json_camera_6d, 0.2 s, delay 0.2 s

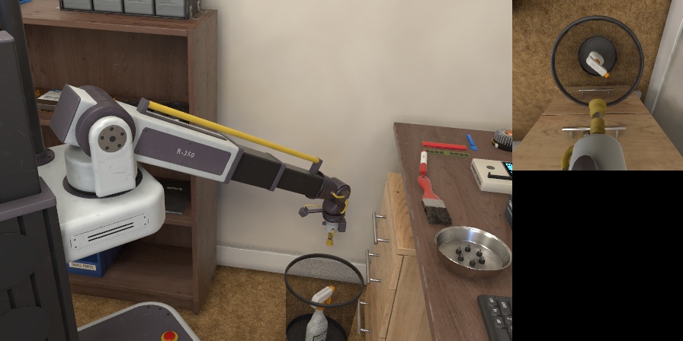R 231 231 1634, -4 88 47, -5 -47 88, 40. Camera 1393, 4 -88 -47
{"arm": {"position": [0.231, 0.231, 1.634], "rotation": [-0.998, -0.009, -0.062, -0.051, -0.474, 0.879], "gripper": 0.040}}

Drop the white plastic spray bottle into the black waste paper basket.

{"arm": {"position": [0.231, 0.230, 1.633], "rotation": [-0.998, -0.009, -0.062, -0.051, -0.473, 0.879], "gripper": 0.040}}
